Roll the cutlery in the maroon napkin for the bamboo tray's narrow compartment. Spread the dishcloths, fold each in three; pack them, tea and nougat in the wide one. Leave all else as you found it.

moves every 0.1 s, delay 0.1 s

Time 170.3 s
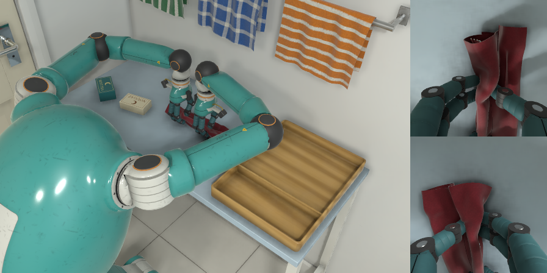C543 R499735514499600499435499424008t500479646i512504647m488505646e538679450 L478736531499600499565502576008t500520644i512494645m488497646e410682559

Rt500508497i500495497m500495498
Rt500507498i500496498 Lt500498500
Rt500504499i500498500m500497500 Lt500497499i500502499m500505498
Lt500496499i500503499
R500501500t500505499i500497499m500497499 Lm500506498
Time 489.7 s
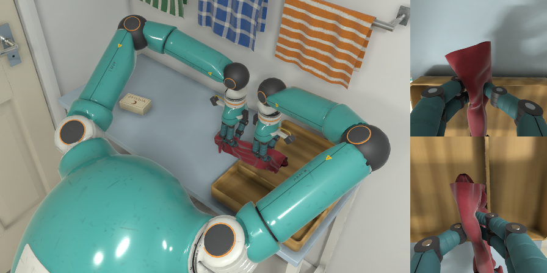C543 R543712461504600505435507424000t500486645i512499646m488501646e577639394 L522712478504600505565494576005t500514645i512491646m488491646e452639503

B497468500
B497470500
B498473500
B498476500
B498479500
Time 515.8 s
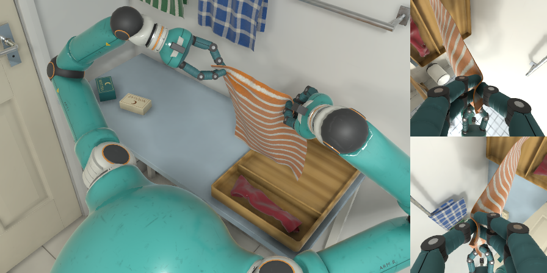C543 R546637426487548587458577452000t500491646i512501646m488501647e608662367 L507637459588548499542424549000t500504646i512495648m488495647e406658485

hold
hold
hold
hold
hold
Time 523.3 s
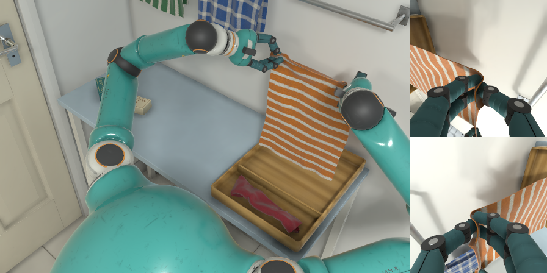C543 R584643449524544587469588464000t500492646i512501646m488501647e611668360 L544643484582543538530412536000t500504646i512495648m488495647e444658495

hold
hold
hold
hold
hold
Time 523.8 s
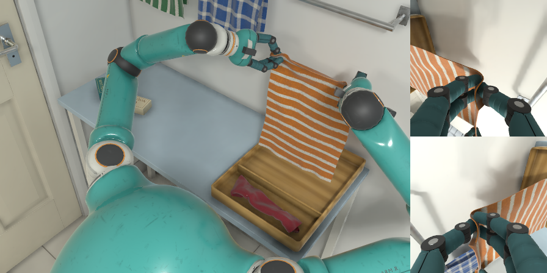C543 R584643449524544587469588464000t500492646i512501646m488501647e611668360 L544643484582543538530412536000t500504646i512495648m488495647e444658495

hold
hold
hold
hold
hold
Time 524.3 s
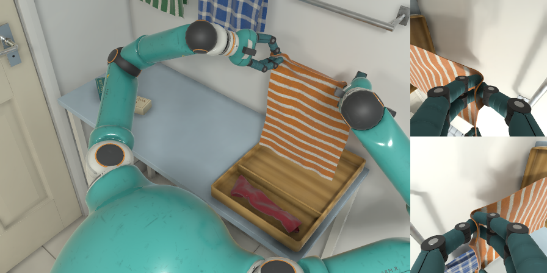C543 R584643449524544587469588464000t500492646i512501646m488501647e611668360 L544643484582543538530412536000t500504646i512495648m488495647e444658495

hold
hold
hold
hold
hold
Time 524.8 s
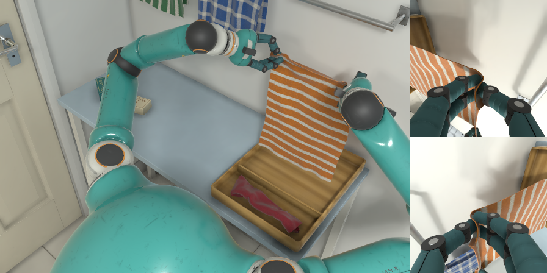C543 R584643449524544587469588464000t500492646i512501646m488501647e611668360 L544643484582543538530412536000t500504646i512495648m488495647e444658495

B500502500
B499505500
L499500501 B499509500
B499513500
B498517500
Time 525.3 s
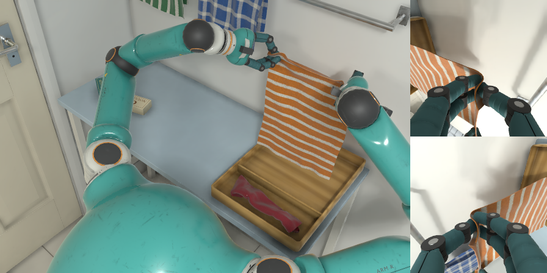C543 R581643451524544587469588464000t500492646i512501646m488501647e609668361 L542643485582544538530412536000t500504646i512495648m488495647e442658497

B498520500
B498523500
B497526500
B497529500
B497532500
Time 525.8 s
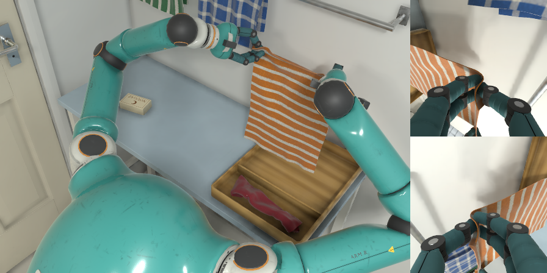C543 R571644458524544587469588464000t500492646i512501646m488501647e599668368 L531643492582544538530412536000t500504646i512495648m488495647e432658503

B496533500
B496535500
B496536500
B496537500
B496538500
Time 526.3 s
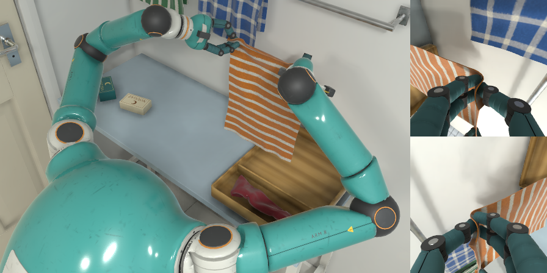C543 R555643469524544587469588464000t500492646i512501646m488501647e584668378 L515643503582544538530412536000t500504646i512495648m488495647e417658514

B496538500
B496537501
B496536501
B496535500
B497534500
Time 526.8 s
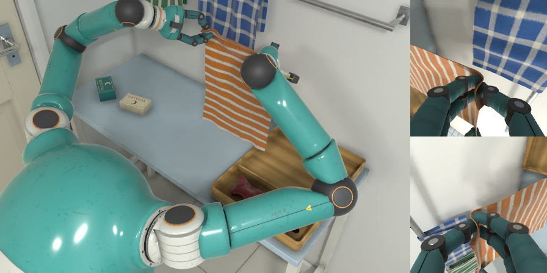C543 R538643481524544587469588464000t500492646i512501646m488501647e566668390 L498643515582543538530412536000t500504646i512495648m488495647e399658526

B497532500
B497529500
B497527500
B497524500
B498521500
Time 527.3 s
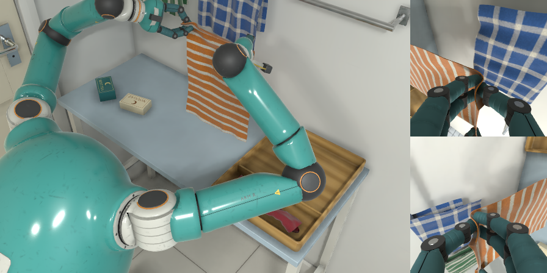C543 R524643490524544587469588464000t500492646i512501646m488501647e552668400 L484643525582543538530412536000t500504646i512495648m488495647e385658536

B498517500
B499514500
R501500499 B499510500
B499506500
hold
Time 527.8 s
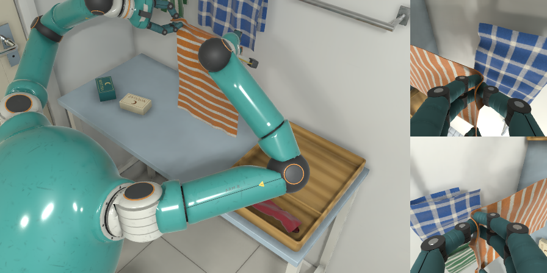C543 R517643495524544587469588464000t500492646i512501646m488501647e545668405 L477643529582543538530412536000t500504646i512495648m488495647e378658541

hold
hold
hold
hold
hold
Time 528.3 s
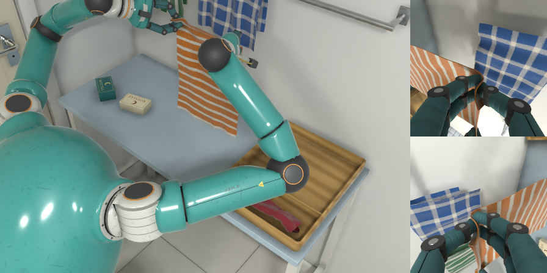C543 R517643495524544587469588464000t500492646i512501646m488501647e544668405 L477643529582544538530412536000t500504646i512495648m488495647e377658541

hold
hold
hold
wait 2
R504501502 L504502503
R509502505 L507503506
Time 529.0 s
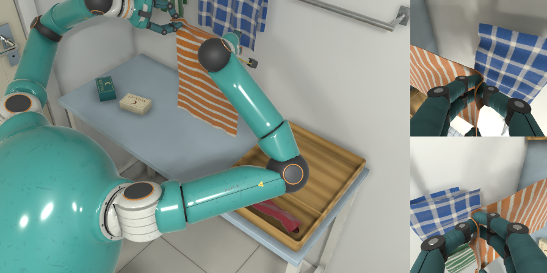C543 R517643495524544587469588464000t500492646i512501646m488501647e544668405 L477643529582543538530412536000t500504646i512495648m488495647e377658541

R512504510 L510505510
R513505514500501500500 L512506514
R514507517 L514507517
R516508518 L516507519
R518509519 L517508521
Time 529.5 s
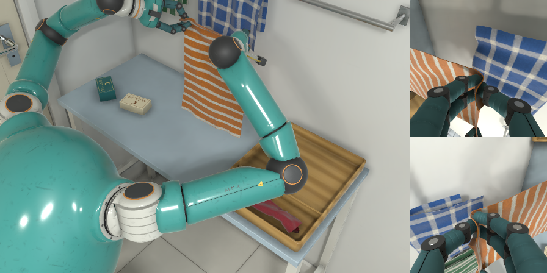C543 R524646502525544586469588464000t500492646i512501646m488501647e544670407 L484646536581544538531412536000t500504646i512495648m488495647e380660541

R518508520 L517509521
R517509520 L517509521
R516509519 L516509520
R515508516 L514509517
R513508514 L512508515
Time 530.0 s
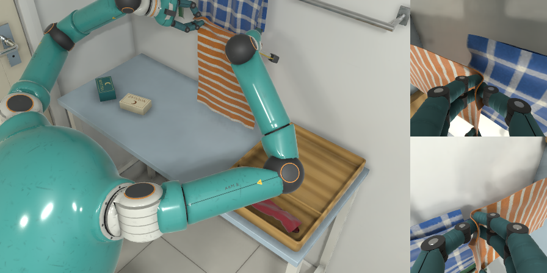C543 R534651513525544586469588464000t500492646i512501646m488501647e544674410 L494651547582544538531412536000t500504646i512495648m488495647e385665542

R511507512 L509507512
R508507509 L507506509
R505506506500500500500 L505506506500500500500
R504506503499500501500 L503506504499500501500
R502505501498500502500 L502505502498500502500
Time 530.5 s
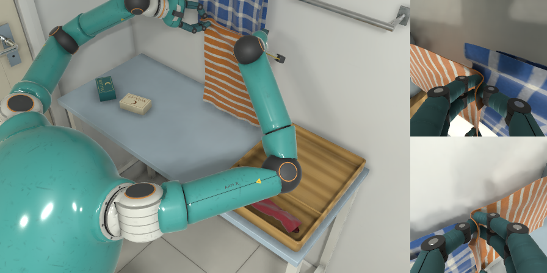C543 R538655518525544586469588464000t500492646i512501646m488501647e543677413 L498655553582544538531412536000t500504646i512495648m488495647e388667542

R500505500 L500505501
R498506498498501501500 L498507498499499502500
R497509496498502501500 L496509496499498502500
R496511495497501501500 L496511495498499502500
R496514494496500502500 L495514495497499503500e494501501
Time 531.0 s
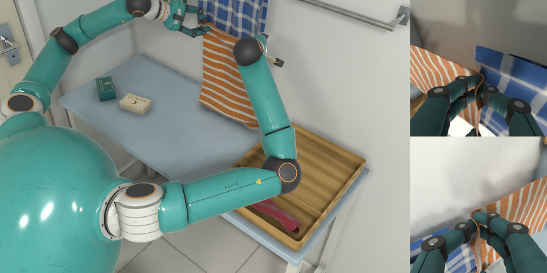C543 R538659518525548584466586461000t500492646i512501646m488501647e543677413 L497659552579548537533414539000t500504646i512495648m488495647e388668542

R496516494496501503500 L495516495497499504500e497499500
R495518494496502502500 L496518495497499504500
R495519494496502502500 L495519494497498504500
R495520494496502502500 L494520494497498504500
R497511496497501501500 L496511496
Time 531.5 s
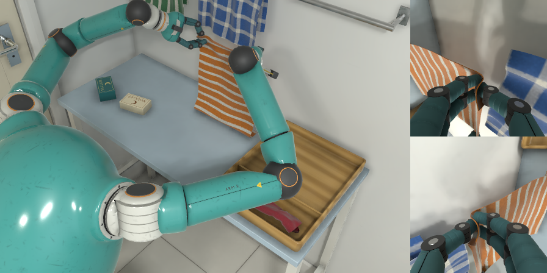C543 R535669514524555580462581455000t500492646i512501646m488501647e543680411 L495668549575555536538419545000t500504646i512495648m488495647e386670542

R499503499
L500500501500500501500
hold
hold
hold
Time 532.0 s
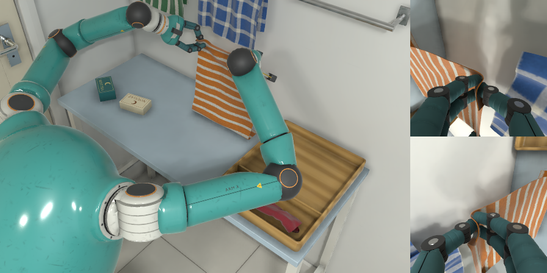C543 R534671514524557579461580454000t500492646i512501646m488501647e544681410 L494670548574557536539420546000t500504646i512495648m488495647e386670543

hold
hold
hold
hold
hold
